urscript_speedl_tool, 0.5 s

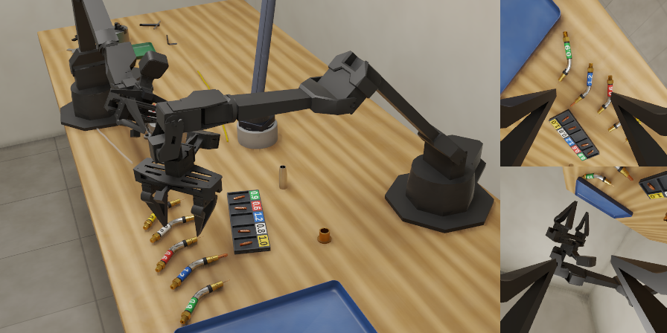R -199 578 1054, 47 5 -88, 75 50 43, 66. L -147 657 865, 0 100 -2, -89 1 46, 66. Camera 789, -3 53 84, 100 5 0

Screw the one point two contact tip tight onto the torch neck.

halt
